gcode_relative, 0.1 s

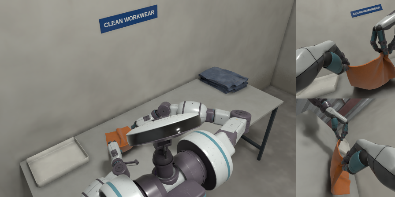R 627 -245 1031, 38 14 -92, 27 93 25, 1, tips 19 45 153, 31 61 154, 6 72 155. L 616 -58 1019, 71 -33 -62, -68 -7 -73, 0, tips 20 -50 153, 31 -63 155, 7 -61 154. Base. Camera -426 368 2176, 68 -45 -58, -58 -81 -4

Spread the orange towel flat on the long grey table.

T1 G91 G1 X-7.5 Y-0.2 Z-8.2 A0.0 B0.0 C0.0 S0.0
T2 G91 G1 X-5.6 Y0.0 Z-6.0 A0.3 B0.4 C-0.2 S0.0
